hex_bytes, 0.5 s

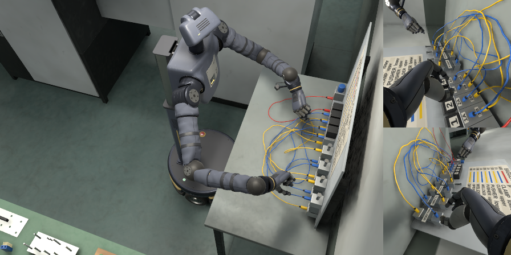R 259 1471 668, 63 74 -25, 37 0 93, 14, tips 15 26 124, 15 68 125, 6 43 73, -10 40 64, -21 39 59. L 416 1522 1080, 68 68 -28, 38 0 92, 14, tips 16 -27 124, 15 -68 125, 6 -44 73, -9 -40 64, -21 -39 58. Base. Camera 1689, -9 82 56, 99 11 0

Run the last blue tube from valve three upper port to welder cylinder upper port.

9846EB588800800800DA98008008008008008008008008008008008008008008008E48FC537800800800D918008008008008008008018008117F380181A8008008007FF8007FD
